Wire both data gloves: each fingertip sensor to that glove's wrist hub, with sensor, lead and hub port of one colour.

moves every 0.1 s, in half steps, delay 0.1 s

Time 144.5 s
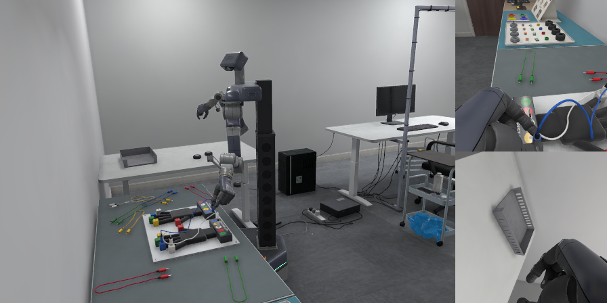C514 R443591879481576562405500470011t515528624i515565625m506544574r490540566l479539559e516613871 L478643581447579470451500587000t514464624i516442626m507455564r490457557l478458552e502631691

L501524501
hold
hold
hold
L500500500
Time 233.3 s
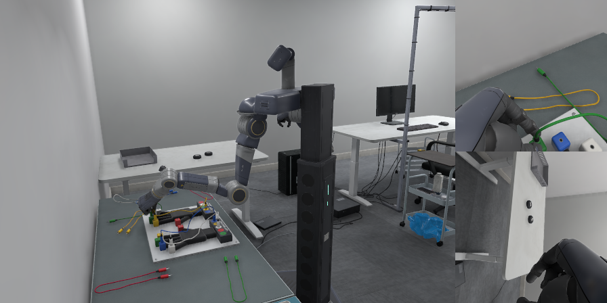C514 R583591764525577559408500538011t516529624i515565625m507543574r490540566l479539560e630615711 L404651595498587549598493517000t511465625i519446627m507455563r490457556l478458551e502631591

Lt505483495i500515494
Lt504488496i500511496m500500502r500501501l500501501
Lt503497498i497502498m500501507r500501504l501502505
L501498501t503503499i498495499m500501507r500504507
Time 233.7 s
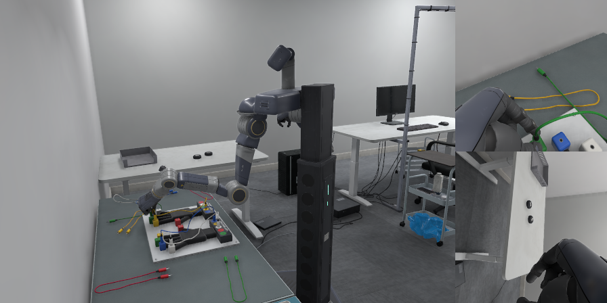C514 R583591764525577559408500538011t516529624i515565625m507543574r490540566l479539560e630615711 L404651595498587549598493517000t512465625i518444627m507455564r490457557l478458551e502631591

Lt503504499i498494498m500500506r500502508
L503492500500500506500i499494498r500501505l500500502
L506488500498500510500t501502500i499496500m500500502r500500502l500500502
L506488500498500510500i499499500m499500502r500500501
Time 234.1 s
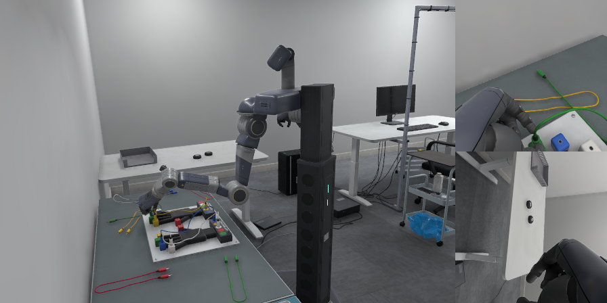C514 R583591764525577559408500538011t515529624i515565625m507543574r490540566l479539560e630615711 L404650595496588548598495517007t515468624i516438625m507456571r490460565l478460556e502632591

L506490500498500507500i500501501r500500501l500500502
Lt500499500m500500502
L501502499501500501500
Ll501501501
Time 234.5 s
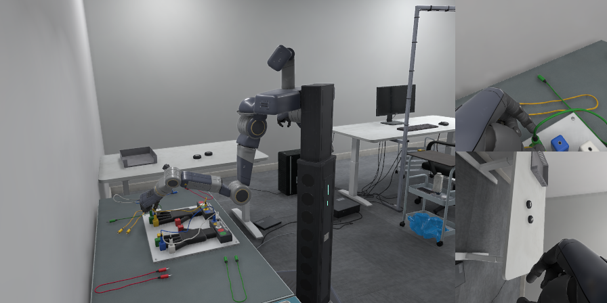C514 R583591764525577559408500538011t516529624i515565625m507543574r490540566l479539560e630615711 L405649596492588547599500517007t515469624i516438626m506456573r490460566l478460558e505632592

hold
hold
L500498500t500496500i501506500
L497498500
Lt500496500i501506500
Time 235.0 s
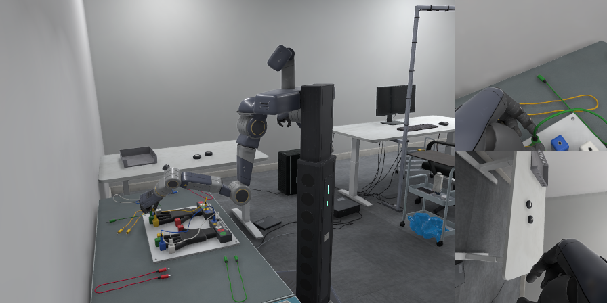C514 R583591764525577559408500538011t516529624i515565625m507543574r490540566l479539560e630615711 L404649596492588548599500517003t515467624i516441626m507456574r490460566l479461559e505632592

Lt500496500i501506500
L501500499t500496500i500504500
Lt500493498i501508497
L503506497t500490497i501511496m500500497r500500497l500500498
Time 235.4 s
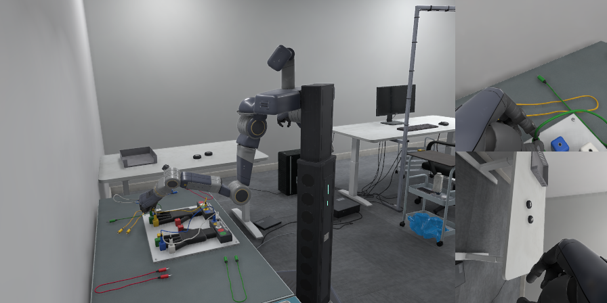C514 R583591764525577559408500538011t515529624i515565625m507543574r490540566l479539560e630615711 L404649596492588548599500517000t515464625i517445627m507456574r490460566l479461559e504632592

L503510497i501511496
L506516497499500499500m500500497r500500497l500500497
L506522497m500500497r500500497
L504526499499500496500r500499498l500499498
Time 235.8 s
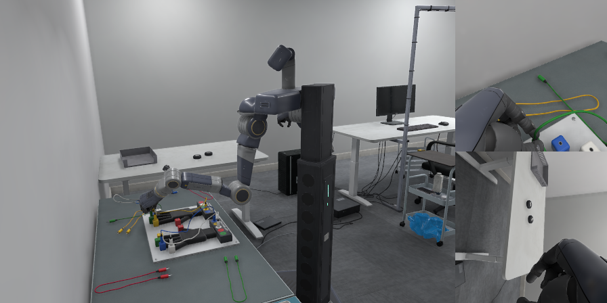C514 R583591764525577559408500538011t516529624i515565625m507543574r490540566l479539560e630615711 L404650595491588547599501517000t516464625i516447626m507456571r490460563l479461557e505632592

L504528499
L504528499
hold
L504528502l500500501
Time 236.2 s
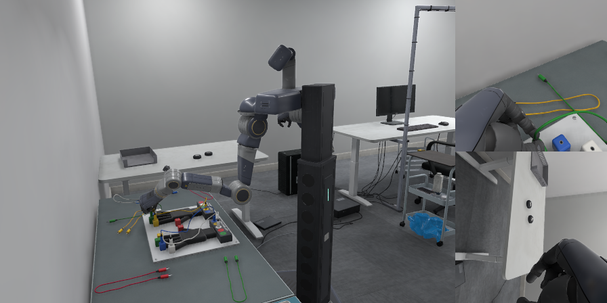C514 R584591764525577559408500538011t516529624i515565625m507543574r490540566l479539560e630615711 L404650595491588547599501517000t516464625i516447626m507456569r490459561l479460555e505632592

hold
hold
hold
L503528500
